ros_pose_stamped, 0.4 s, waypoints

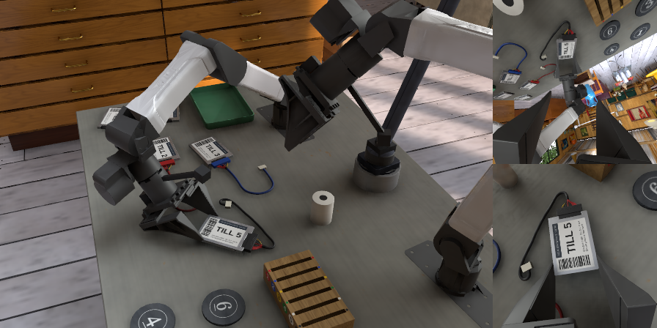R 405 -25 840, -36 41 -84, 74 67 1, 69. L 262 64 1049, 66 -28 -70, 69 61 40, 75. Camera 660 650 1534, -36 -71 -61, -89 46 -1
right_pose: {position: {x: 0.4052, y: -0.0254, z: 0.8395}, orientation: {x: -0.389, y: -0.876, z: -0.119, w: 0.260}}
right_gripper: {position: 0.0690}
left_pose: {position: {x: 0.2617, y: 0.0635, z: 1.0485}, orientation: {x: 0.442, y: 0.809, z: 0.037, w: 0.387}}
left_gripper: {position: 0.0747}

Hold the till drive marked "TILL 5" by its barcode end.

right_pose: {position: {x: 0.4037, y: -0.0238, z: 0.8348}, orientation: {x: -0.390, y: -0.872, z: -0.124, w: 0.267}}
right_gripper: {position: 0.0590}
left_pose: {position: {x: 0.2616, y: 0.0639, z: 1.0494}, orientation: {x: 0.441, y: 0.808, z: 0.036, w: 0.388}}
